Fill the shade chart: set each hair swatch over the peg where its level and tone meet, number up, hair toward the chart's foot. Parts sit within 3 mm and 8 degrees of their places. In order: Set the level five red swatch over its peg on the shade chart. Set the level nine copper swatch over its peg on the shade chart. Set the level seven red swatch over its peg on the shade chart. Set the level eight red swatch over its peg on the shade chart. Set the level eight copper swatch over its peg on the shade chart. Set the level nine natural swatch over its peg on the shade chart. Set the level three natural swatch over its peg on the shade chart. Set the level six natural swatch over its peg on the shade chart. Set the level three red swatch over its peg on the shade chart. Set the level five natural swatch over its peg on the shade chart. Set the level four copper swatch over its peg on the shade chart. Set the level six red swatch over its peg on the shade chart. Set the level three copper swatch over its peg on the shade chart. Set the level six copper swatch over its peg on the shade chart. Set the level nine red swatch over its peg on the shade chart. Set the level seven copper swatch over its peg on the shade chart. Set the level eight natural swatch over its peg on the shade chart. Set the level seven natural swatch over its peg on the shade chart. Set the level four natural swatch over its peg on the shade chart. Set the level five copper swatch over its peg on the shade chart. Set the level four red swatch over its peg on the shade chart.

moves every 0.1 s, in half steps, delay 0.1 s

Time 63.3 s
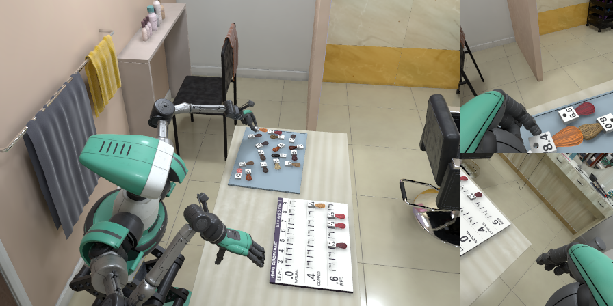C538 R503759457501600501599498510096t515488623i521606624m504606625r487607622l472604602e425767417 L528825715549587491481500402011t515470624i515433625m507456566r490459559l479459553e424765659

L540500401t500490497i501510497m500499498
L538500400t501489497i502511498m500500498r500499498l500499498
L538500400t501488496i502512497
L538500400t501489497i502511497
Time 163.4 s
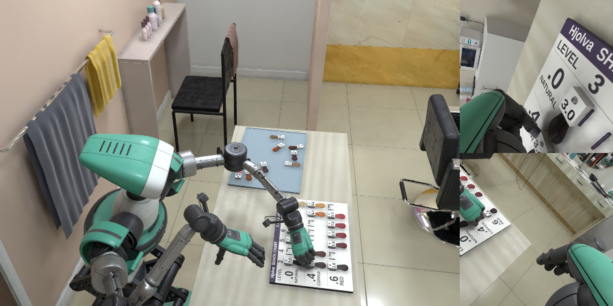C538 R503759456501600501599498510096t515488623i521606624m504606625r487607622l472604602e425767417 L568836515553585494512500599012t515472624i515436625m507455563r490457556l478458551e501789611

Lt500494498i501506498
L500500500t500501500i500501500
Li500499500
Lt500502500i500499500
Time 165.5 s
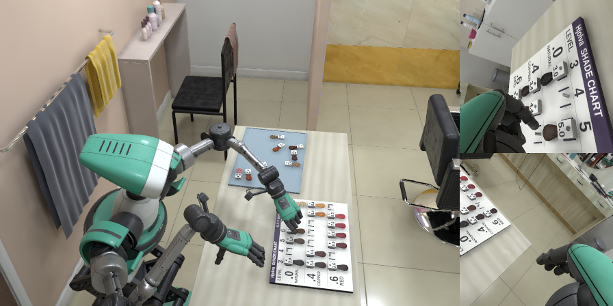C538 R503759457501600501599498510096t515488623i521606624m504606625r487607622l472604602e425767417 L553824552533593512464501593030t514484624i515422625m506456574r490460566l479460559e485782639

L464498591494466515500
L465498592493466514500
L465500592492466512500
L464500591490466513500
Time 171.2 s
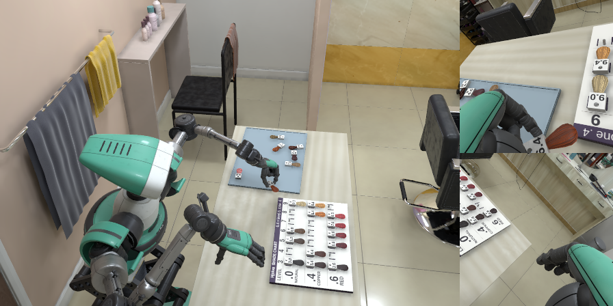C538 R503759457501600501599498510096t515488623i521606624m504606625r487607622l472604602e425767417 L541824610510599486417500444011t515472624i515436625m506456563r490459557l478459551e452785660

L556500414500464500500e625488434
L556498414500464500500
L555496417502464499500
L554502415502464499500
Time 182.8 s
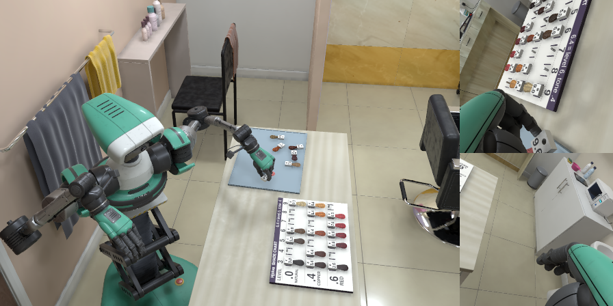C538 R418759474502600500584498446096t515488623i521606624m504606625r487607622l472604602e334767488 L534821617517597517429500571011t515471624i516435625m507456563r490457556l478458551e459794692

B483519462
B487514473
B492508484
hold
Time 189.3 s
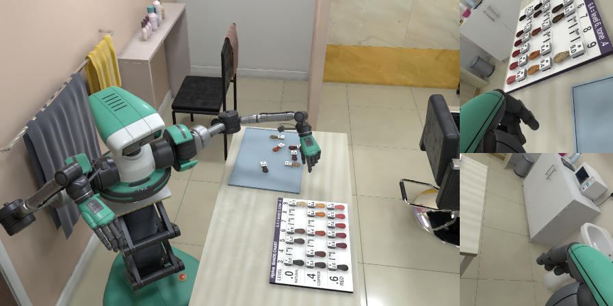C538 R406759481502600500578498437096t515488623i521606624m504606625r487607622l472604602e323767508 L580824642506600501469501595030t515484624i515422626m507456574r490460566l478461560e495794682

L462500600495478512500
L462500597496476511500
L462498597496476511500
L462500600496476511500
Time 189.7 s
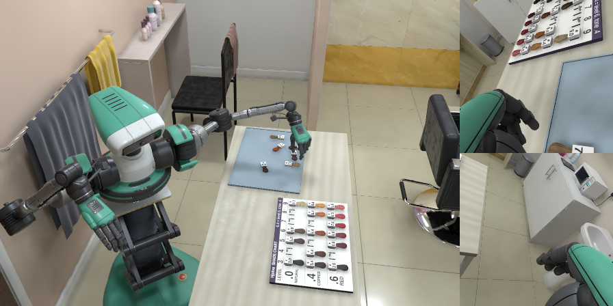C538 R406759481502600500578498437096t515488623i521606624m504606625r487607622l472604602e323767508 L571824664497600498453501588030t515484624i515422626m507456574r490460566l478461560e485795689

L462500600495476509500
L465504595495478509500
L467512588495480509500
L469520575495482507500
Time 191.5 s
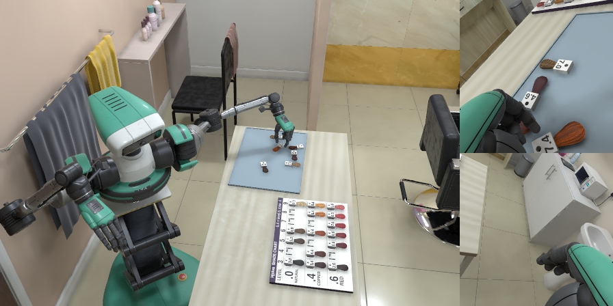C538 R406759481502600500578498437096t515488623i521606624m504606625r487607622l472604602e323767508 L558836699488598487429500570022t515479624i515428626m507456574r490460566l478461560e473799694

Lt500496500i500506500
Lt500496500i500506500
L498500501t500496500i501506500
Lt500496500i501507500
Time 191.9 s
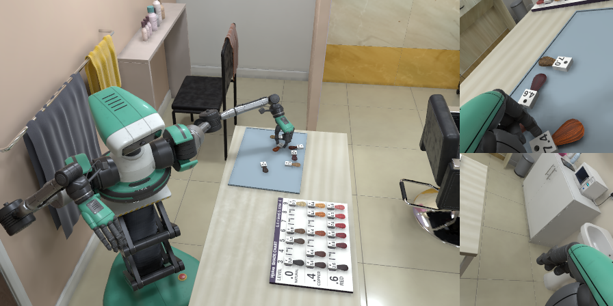C538 R406759481502600500578498437096t515488623i521606624m504606625r487607622l472604602e323767508 L558838699488598487429500570015t515475624i515435626m507456574r490460566l478461560e473800694

Lt500498500i501505499
Lt500493498i501509497m500500499r500500499l501500499
L500498500t501487496i502513495m500500497r500500497l501500497
L500482500t501486496
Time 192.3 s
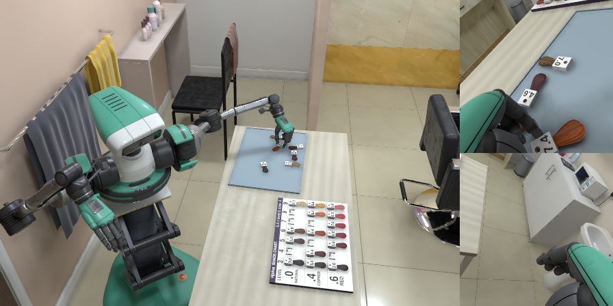C538 R406759481502600500578498437096t515488623i521606624m504606625r487607622l472604602e323767508 L558838699488598488429500570013t515475625i516438626m507456574r490460566l479461559e473800694

L499468498t501485496i502513496m500500497r500500497
L499474498m500500497r500500497l501500498
L500490500m500500497l501500498
Lm500500497r500500497l500500498
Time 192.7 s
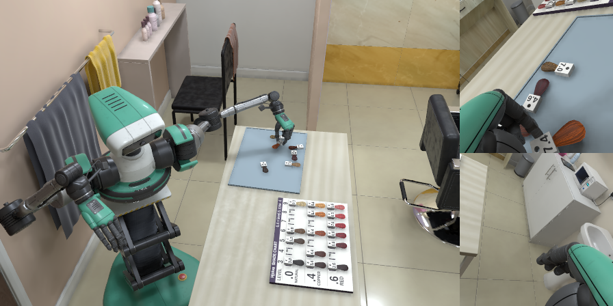C538 R406759481502600500578498437096t515488623i521606624m504606625r487607622l472604602e323767508 L558833699488599488429500570012t515474624i516438626m507456570r490460562l479461556e473798694

Lm500500497r500500497l500500498
hold
Lt502486497m500500497r500499498l500499498
L501492492500496500500
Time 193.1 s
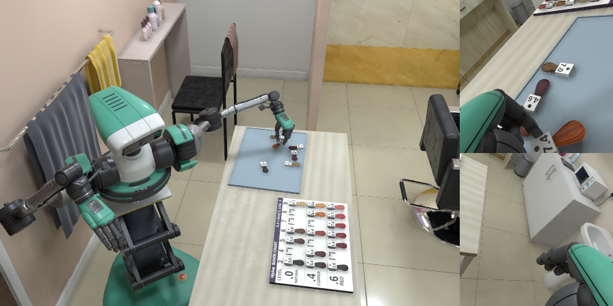C538 R406759481502600500578498437096t515488623i521606624m504606625r487607622l472604602e323767508 L558833699488598488429500570012t515473624i516438626m507456566r490460559l479460554e473798694

L502480475500488500500
L505468456500480500500m500499498r500499499l500499499
L508462441500472500500
L510468431500466500500
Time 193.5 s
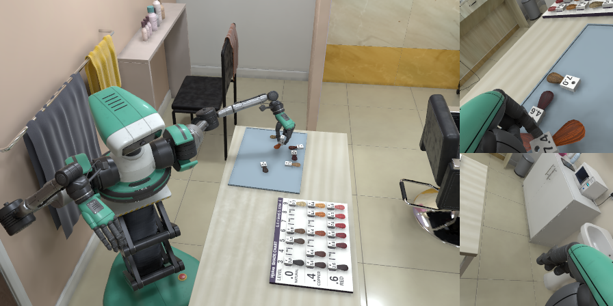C538 R406759481502600500578498437096t515488623i521606624m504606625r487607622l472604602e323767508 L559828692489598487421500562012t515473624i516437626m507455563r490459557l478459552e469798695

L509480424500464500500r499499499l500499499
L510490421497462500500e474510503
L511498423497462500500e495538494
L512500422500462500500e507546489
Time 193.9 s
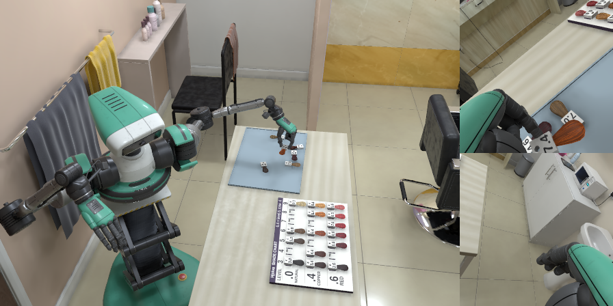C538 R406759481502600500578498437096t515488623i521606624m504606625r487607622l472604602e323767508 L561824675493598484407500538012t515473624i516437626m507455563r490458556l478458551e463798697

L512498422500462500500e503522495
L510498421499462498500e507498499
L510500421500462500500e516488500
L510500421500464500500
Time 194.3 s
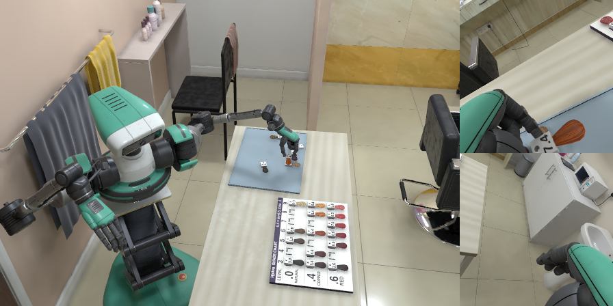C538 R406759481502600500578498437096t515488623i521606624m504606625r487607622l472604602e323767508 L564824658498598483400500510012t515473624i516437626m507455563r490458556l478458551e463803696

L511500423500462500500
L512500422498462501500
L512500422498462501500e558486485
L510500421500462500500
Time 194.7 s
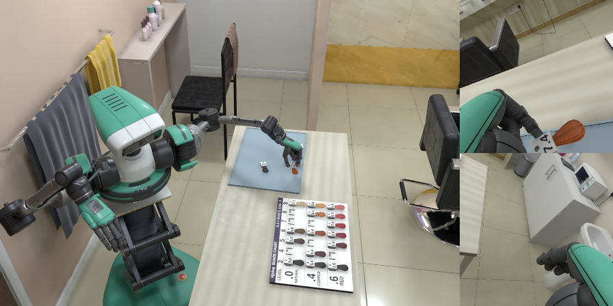C538 R406759481502600500578498437096t515488623i521606624m504606625r487607622l472604602e323767508 L566824641503598483402500482012t515473624i516437626m507455563r490458556l478458551e472798695

L510498421500462500500
L512500422500462500500
L512500422500462500500
L512500422500462500500
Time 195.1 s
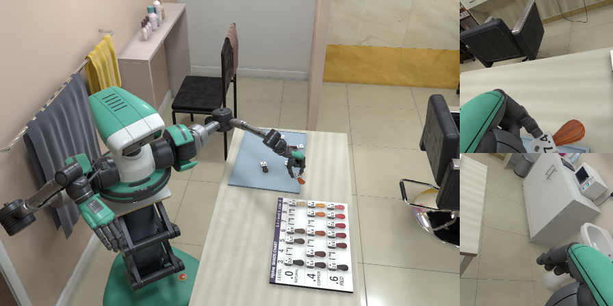C538 R406759481502600500578498437096t515488623i521606624m504606625r487607622l472604602e323767508 L568824624508598484411500455012t515473624i516437626m507455563r490458556l478458551e487794688

L510500421500462500500
L510500421500462500500
L512498422500462500500
L512498422500462500500
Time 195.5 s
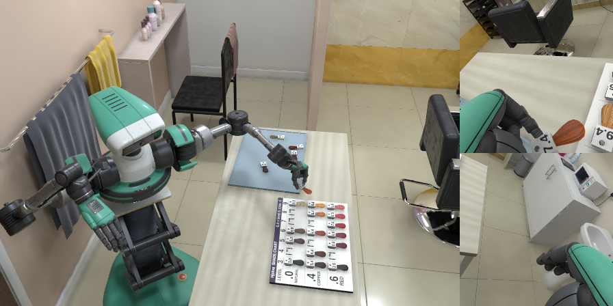C538 R406759481502600499578498437096t515488623i521606624m504606625r487607622l472604602e323767508 L571824607512598487427500431012t515473624i516437626m507455563r490458556l478458551e505789673

L511500420501464502500
L511500420502464499500
L512500422502462499500
L512502424500464500500e530478396
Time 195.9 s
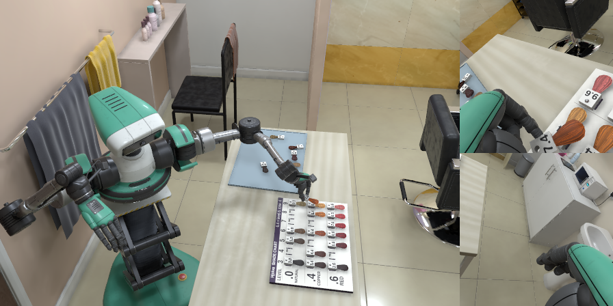C538 R406759481502600499578498437096t515488623i521606624m504606625r487607622l472604602e323767508 L573824589515598491449500414012t515473624i516437626m507455563r490458556l478458551e517784652

L511508426500466500500t503487497r500499499
L510512434499468498500
L509520443500472500500
L508518454500478500500
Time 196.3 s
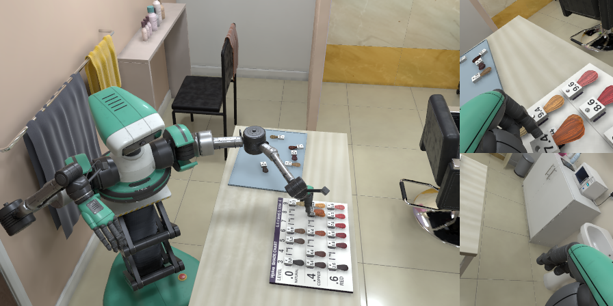C538 R406760481502600500578498437096t515488623i521606624m504606625r487607622l472604602e323767508 L575827574516599496473500404012t517473624i516438626m507455563r490457556l478458551e522781629

L503514466499486498500
L502508480499492498500
L502504490499494498500
hold
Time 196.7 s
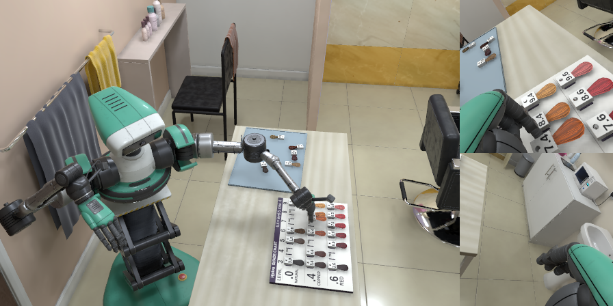C538 R406759481502600500578498437096t515488623i521606624m504606625r487607622l472604602e323767508 L576830568517599497483500401012t517473624i516438626m507455563r490457556l478458551e521782617

Lt500486497
hold
hold
L497504500500508500500
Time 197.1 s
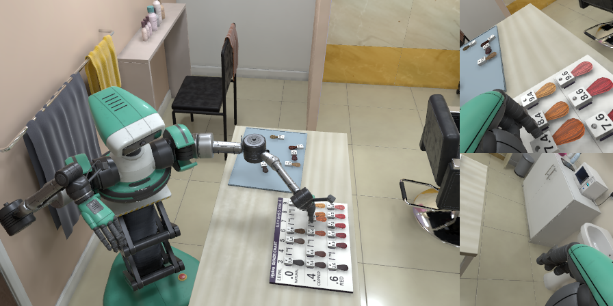C538 R406759481502600500578498437096t515488623i521606624m504606625r487607622l472604602e323767508 L576830567517598497484500401012t516473625i516438626m507455563r490457556l478458551e521782616

L494512500500514500500
L496514501500510497500
L498514501
L500518500500500500500
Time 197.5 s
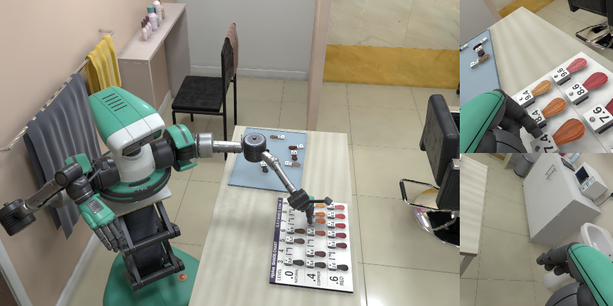C538 R406759481502600500578498437096t515488623i521606624m504606625r487607622l472604602e323767508 L576832567519598496477500403012t516473625i516437626m507455563r490457556l478458551e521783618

L499518498
L499512498
L500506500
L500504503
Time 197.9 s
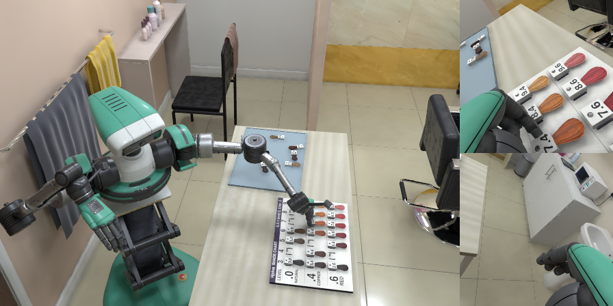C538 R406759481502600500578498437096t515488623i521606624m504606625r487607622l472604602e323767508 L576835567518598496478500403012t516473625i516437626m507455563r490457556l478458551e521784618

L500504506
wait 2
L500500503
hold
Lt499490497i501510497
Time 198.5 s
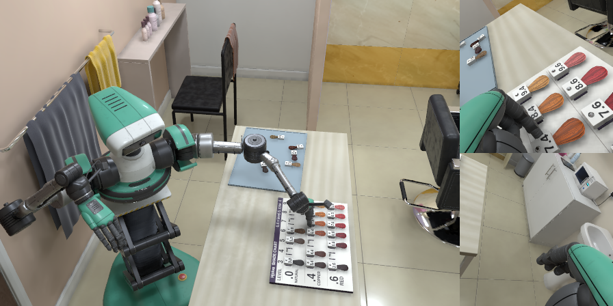C538 R406760481502600500578498437096t515488623i521606624m504606625r487607622l472604602e323767508 L576836567518598496478500403013t517474625i516438626m507455563r490457556l478458551e521784619

L500500500t500496499i500503499
Lt500501500i500499500
Lt500501500i500498500
Lt500502500i500498500
Lt500502500i500498500
L500500500t500505500i500493500m500500502r500501501l500501501
Lt499511500i500488500m500501505r500501502l500500503
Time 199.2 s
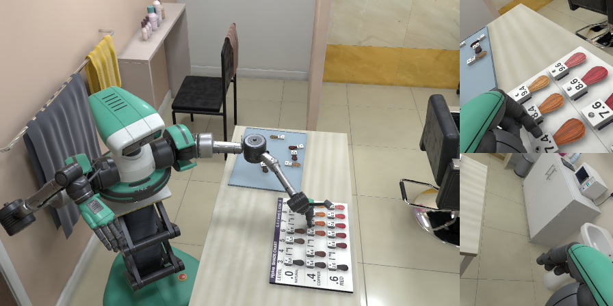C538 R406759481502600500578498437096t515488623i521606624m504606625r487607622l472604602e323767508 L576836567518598496478500403017t517476625i515435626m507455563r490457556l478458551e521784619

L500498500t498513500i500489500m500502507r500500505l500501504
L500482500t498512499m499501508r500501504l501502506
L501464502t498505499r500501507
L510462518500500503500t499498500m499500504l501501502
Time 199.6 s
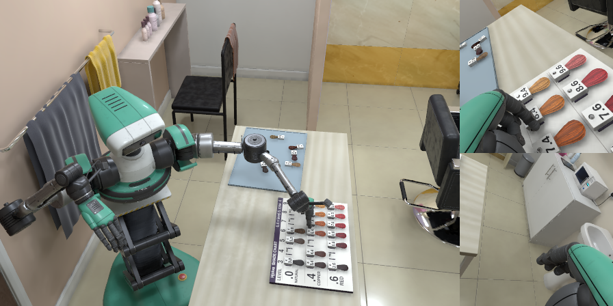C538 R406760481502600500578499437096t515488623i521606624m504606625r487607622l472604602e323767508 L576833567518598496478500403034t515489624i515423626m506457571r490459560l478460556e521784619

L521468537t500494501m500500502r500501504l500500502
L532472560500500503500r500500502
L540470576501500504500t500497500e499486545
L548478588502500506500r500500501
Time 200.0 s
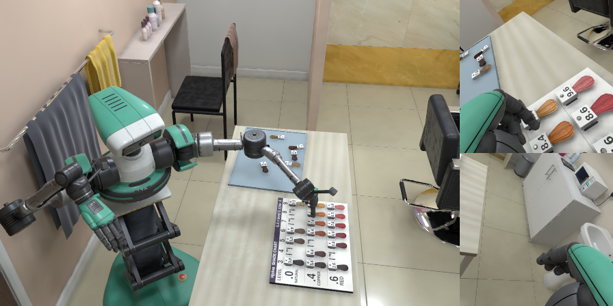C538 R406760481502600500578498437096t515488623i521606624m504606625r487607622l472604602e323767508 L581826577516599496478499403030t515485625i515423626m506457574r490460565l478460559e522782624

L549490595502498506500l501501501
L548498598501498504500
L546498598501500504500
L542498600502500506500
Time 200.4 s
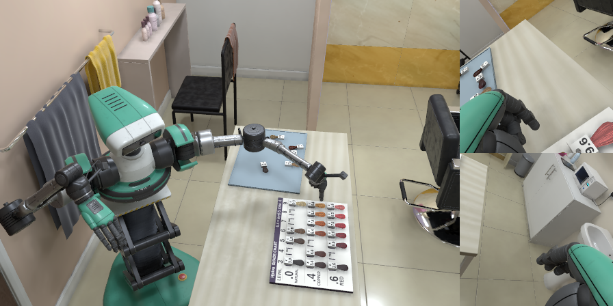C538 R406760481502600500578498437096t515488623i521606624m504606625r487607622l472604602e323767508 L592824597511599497478499402029t515484624i515423626m506457574r490460566l479461560e521781633

L538500604502498506500
L533500605501498504500
L528500605502498506500
L521498605502500506500
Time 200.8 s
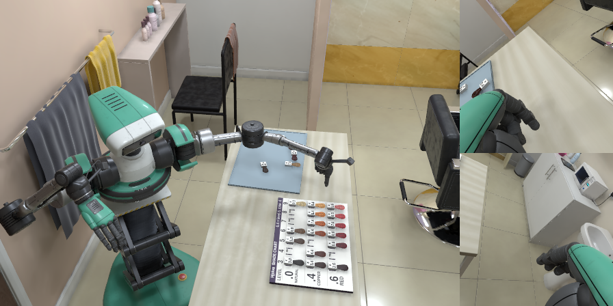C538 R406759481502600500578498437096t515488623i521606624m504606625r487607622l472604602e323767508 L600824620506600498479499402029t515484624i515423626m506457574r490460566l479461560e520782641

L514498606502500506500
L503498610502498506500
L495500609502498506500
L485500607502500506500
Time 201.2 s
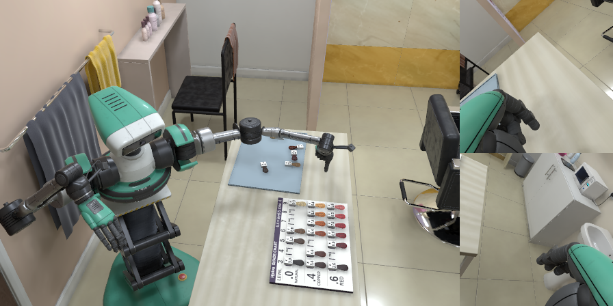C538 R406759481502600500578498437096t515488623i521606624m504606625r487607622l472604602e323767508 L602824644501600500480500402029t515484624i515423626m506457574r490460566l479461560e518783649

L477500606502500506500
L467498604501498507500e468518558
Re502504496 L459498600501498507500e465524558
L452500595501498507500e458524562
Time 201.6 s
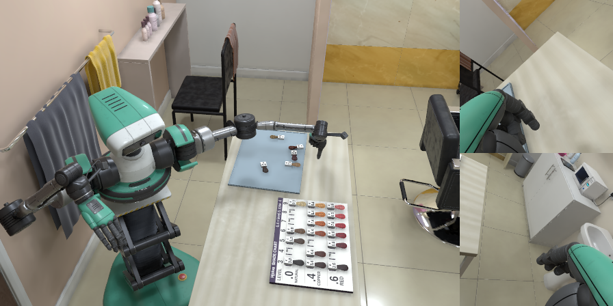C538 R406760481502600500578498437096t515488623i521606624m504606625r487607622l472604602e323767508 L597824667495600501480500402029t515484624i515423626m506457574r490460566l479461560e512786662

L447500592502498506500e454522560
L438500591504500507500e450522558
L436500588501500507500e446520554
L433500585501498507500e443518550
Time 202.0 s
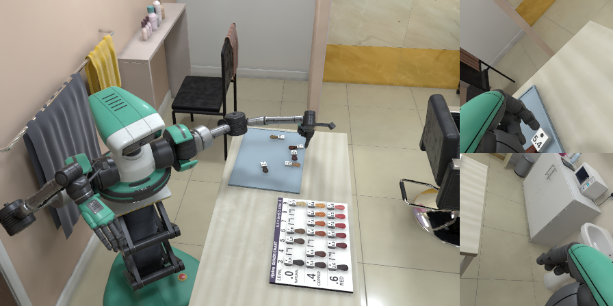C538 R406759482502600500578498437096t515488623i521606624m504606625r487607622l472604602e323767508 L584824687491600502481500402029t515484624i515423626m506457574r490460566l479461560e503791675

L430500582501498507500
L432506575501500507500
L437514571502500506500
L445522559501498504500
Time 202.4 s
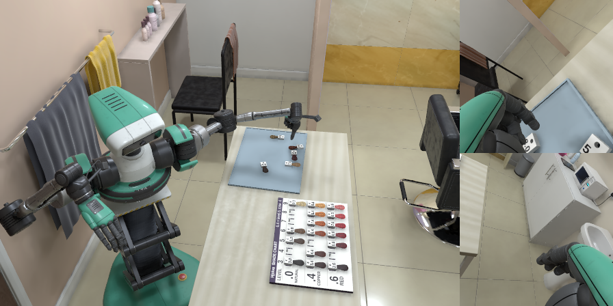C538 R406759481502600500578498437096t515488623i521606624m504606625r487607622l472604602e323767508 L570826705486599502481500402029t515484624i515423626m506457574r490460566l479461560e490795686

L455526549501498504500
L467524535
L477518525500500503500
L486510514
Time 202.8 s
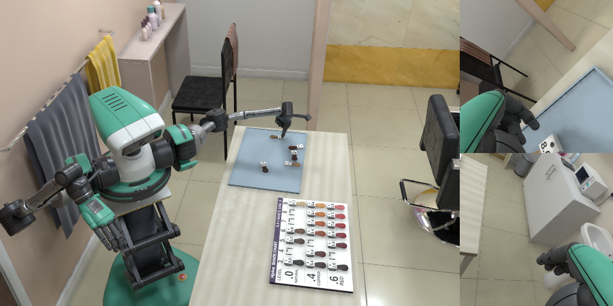C538 R406759481502600500578498437096t515488623i521606624m504606625r487607622l472604602e323767508 L561831715484599503482500402029t515484624i515423626m506457574r490460566l479461560e480797691

L494504505
L498500501
L500500500
hold
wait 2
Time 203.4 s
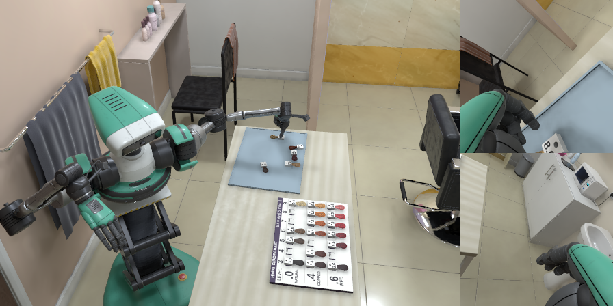C538 R406759481502600500578498437096t515488623i521606624m504606625r487607622l472604602e323767508 L560832716483598503482500402029t515484624i515423626m506457574r490460566l479461560e479797692

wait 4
L502514499500498500500t500495500i499505500
L500528497500496500500
L500528497t500495500i500506500
L500520500t500496500i500507500
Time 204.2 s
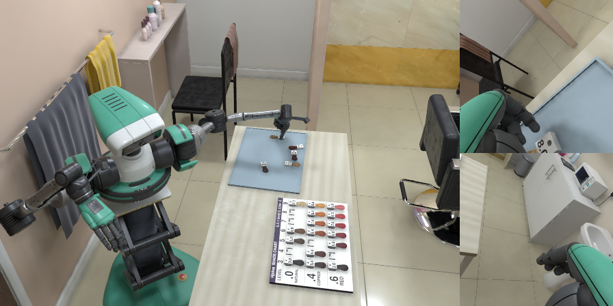C538 R406759481502600500578498437096t515488623i521606624m504606625r487607622l472604602e323767508 L560836716483598503484500401024t515480624i515427626m506457574r490460566l479461560e479798692

L500510500t500496500i500507500
Lt500496500i500507500
Lt500496500i500507500
Lt500495500i501508500
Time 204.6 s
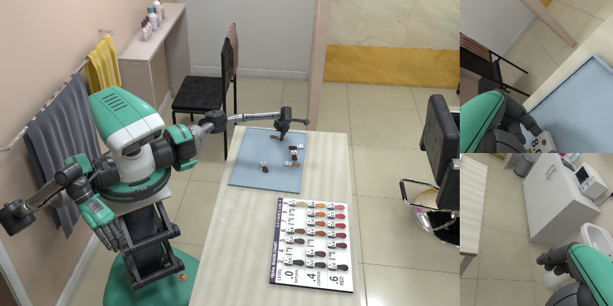C538 R406759481502600500578498437096t515488623i521606624m504606625r487607622l472604602e323767508 L560838715483598503484500401016t515476625i515434626m506457574r490460566l479461560e479799692

Lt500495500i501508500
Lt500498499i501506498
Lt500493498i501510496m500500499r500500498l500500499
L500498500t501487497i502514495m500500497r500500497l501500497
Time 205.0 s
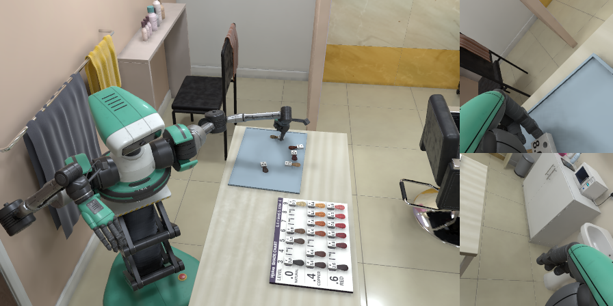C538 R406759481502600500578498437096t515488623i521606624m504606625r487607622l472604602e323767508 L560837715483598503484500401013t515475625i515437626m506457574r490460566l479461560e479799692

L498482501t501484496
L499466498500502500500m500500497r500500497l501499497
L500466487500508500500t501487497i502511497m500500497r500500497l501500497
L500474479500514500500t501493499i501508498m500500497
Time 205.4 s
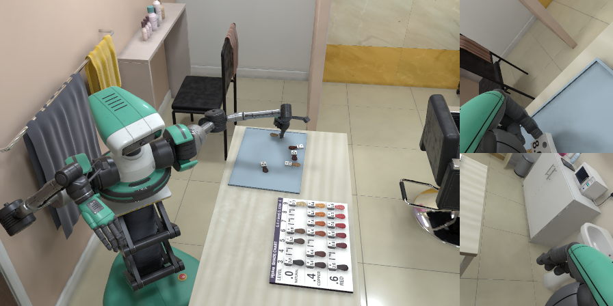C538 R406759481502600500578498437096t515488623i521606624m504606625r487607622l472604602e323767508 L560833715483598503482500402012t515474624i515438626m506456571r490460563l479461556e479798692

L500486484t501494499i501507498m500500497r500500497l500500498
Lm500500497
L500500500500500500500r500499498l500499499
Ll500499499
L499498498500502500500
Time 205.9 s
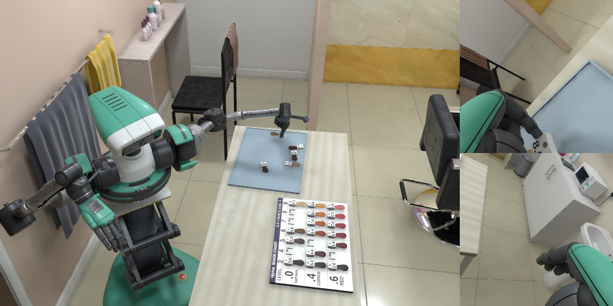C538 R406759481502600500578498437096t515488623i521606624m504606625r487607622l472604602e323767508 L560831712483598504477500403013t515475625i515438626m506456567r490460559l479460554e478797692

L499486480500514500500e491506502
L501474460500528500500
L500472448500534500500
L499476443500536500500
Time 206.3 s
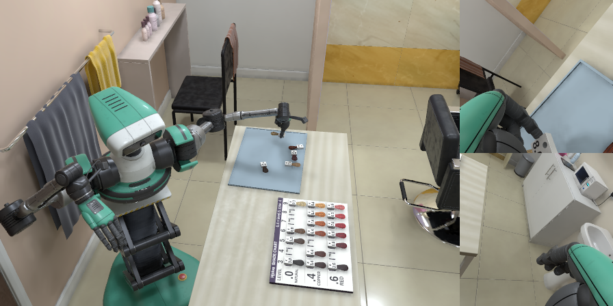C538 R406760481502600500578499437096t515488623i521606624m504606625r487607622l472604602e323767508 L560828708484598506467500406013t515475625i515438626m506456566r490459559l479460553e476798693

L499486446498536501500
L499494446498538501500t500491498i501508498r499499499
L501498445498538501500t500493498i501506498m500499499l500499500
L501500445500536500500
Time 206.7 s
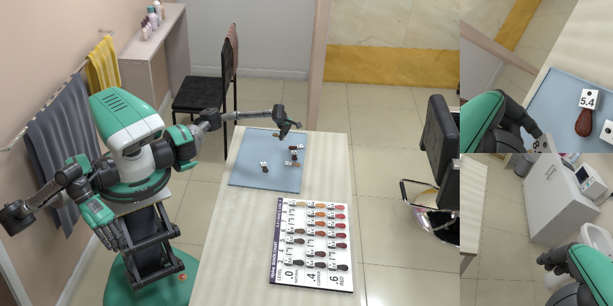C538 R406759481502600500578498437096t515488623i521606624m504606625r487607622l472604602e323767508 L560824696486598510442500418013t515474625i515438626m506456566r490459559l479460553e472798694

L499500443499536498500
L498500444497536500500e488510502
L499500446498538501500m500501501e490514501
L499500446500538500500
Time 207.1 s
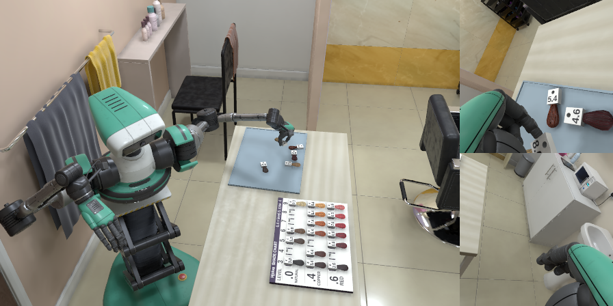C538 R406759481502600500578499437096t515488623i521606624m504606625r487607622l472604602e323767508 L560824684489598514422500437013t515474624i515437626m506455565r490458558l478459553e470799695

L499500446500536500500
L501498445497536500500
L499500446497536500500r500500501
L499500446500538500500
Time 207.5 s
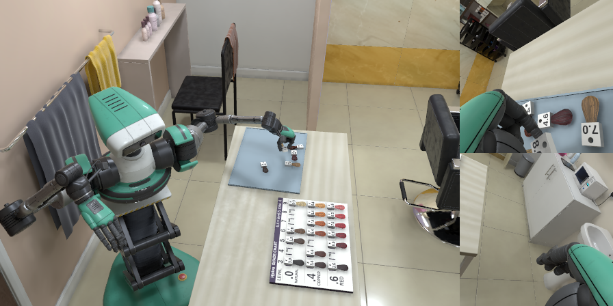C538 R406759481502600500578498437096t515488623i521606624m504606625r487607622l472604602e323767508 L560824672493598516408500462013t515474624i515437626m507456566r490458558l478459553e468800695

L499498446500538500500
L499500446498536501500e503512497
L499500446497536500500t501493499
L501498445499536498500
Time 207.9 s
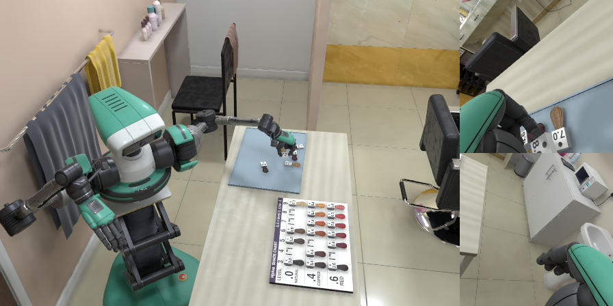C538 R406759481502600500578498437096t515488623i521606624m504606625r487607622l472604602e323767508 L559824660498598518401500489013t515474624i515437626m507456566r490458559l478459553e468801695

L499500446500538500500i501507499
L499500446500538500500
L499500446498536501500
L499498446498536501500e518506493
